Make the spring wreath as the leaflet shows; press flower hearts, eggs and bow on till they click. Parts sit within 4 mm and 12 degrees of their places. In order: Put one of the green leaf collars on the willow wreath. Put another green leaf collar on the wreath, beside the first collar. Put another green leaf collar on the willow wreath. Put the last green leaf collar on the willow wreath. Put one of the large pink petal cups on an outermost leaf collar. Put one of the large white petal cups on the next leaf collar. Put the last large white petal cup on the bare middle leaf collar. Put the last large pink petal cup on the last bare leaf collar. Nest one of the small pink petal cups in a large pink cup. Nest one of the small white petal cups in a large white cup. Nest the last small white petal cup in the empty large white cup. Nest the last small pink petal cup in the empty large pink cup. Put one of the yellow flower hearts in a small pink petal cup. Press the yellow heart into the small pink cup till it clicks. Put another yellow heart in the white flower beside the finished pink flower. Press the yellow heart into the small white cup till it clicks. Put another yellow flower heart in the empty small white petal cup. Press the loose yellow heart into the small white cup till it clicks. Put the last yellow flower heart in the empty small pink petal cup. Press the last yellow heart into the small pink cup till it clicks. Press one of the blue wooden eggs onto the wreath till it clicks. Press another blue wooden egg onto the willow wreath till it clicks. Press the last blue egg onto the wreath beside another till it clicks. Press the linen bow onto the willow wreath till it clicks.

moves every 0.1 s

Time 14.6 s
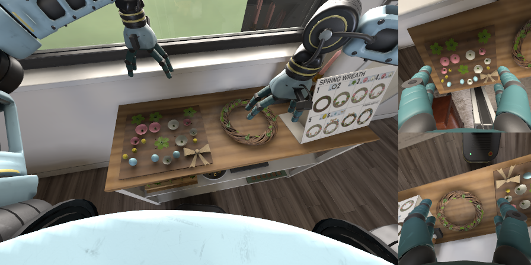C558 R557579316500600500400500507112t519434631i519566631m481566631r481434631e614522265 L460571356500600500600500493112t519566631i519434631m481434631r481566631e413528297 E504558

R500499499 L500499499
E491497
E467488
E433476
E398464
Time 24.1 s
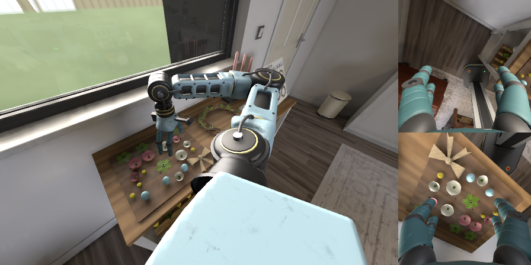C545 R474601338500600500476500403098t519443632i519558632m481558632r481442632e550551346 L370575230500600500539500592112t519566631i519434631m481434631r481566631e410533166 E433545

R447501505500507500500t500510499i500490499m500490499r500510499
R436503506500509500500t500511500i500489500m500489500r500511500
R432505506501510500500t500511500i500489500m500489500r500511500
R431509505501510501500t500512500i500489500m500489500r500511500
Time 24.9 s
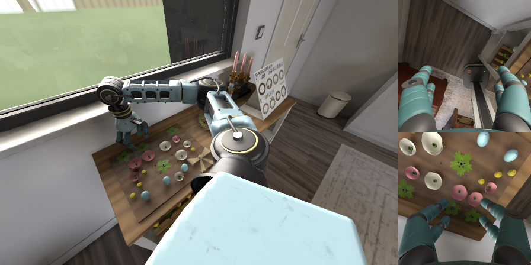C545 R435608342502600499458500409054t519465631i519535631m481535631r481465631e511560351 L370575230500600500539500592112t519566631i519434631m481434631r481566631e410532166 E433545

R446541505501509502500t500510499i500488498m500488498r500512498
R452539504501508502500t500501500i500498500m500498500r500502500
R459535504501508502500t500509498i500485497m500485497r500515497
R469527503t500497500i500503500m500503500r500497500
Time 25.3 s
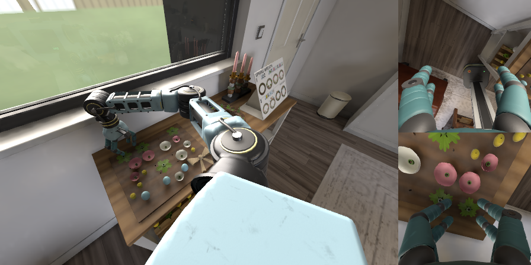C545 R419620344501600499450499414043t519470631i519529631m481529631r481471631e496565346 L370575230500600500539500592112t519566631i519434631m481434631r481566631e410532166 E433545

R479520502t500497500
R488511501502502501500i500507501
hold
hold
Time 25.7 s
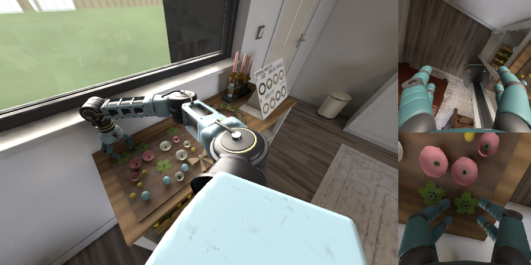C545 R414625344501600500447500415048t519467631i519532631m481532631r481468631e490566343 L370575230500600500539500592112t519566631i519434631m481434631r481566631e410532166 E433545

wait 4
R501499500
hold
hold
R499509499
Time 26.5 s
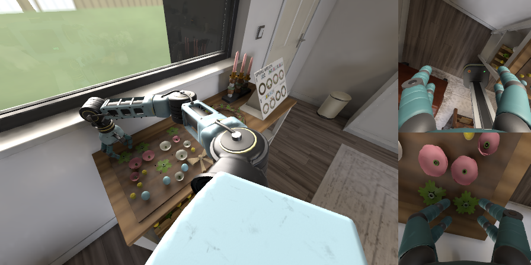C545 R413625344500600500447500415049t519467631i519533631m481532631r481468631e490566343 L370575230500600500539500592112t519566631i519434631m481434631r481566631e410532166 E433545

R497520498500499500500
R497530498
R499534498
R500530499
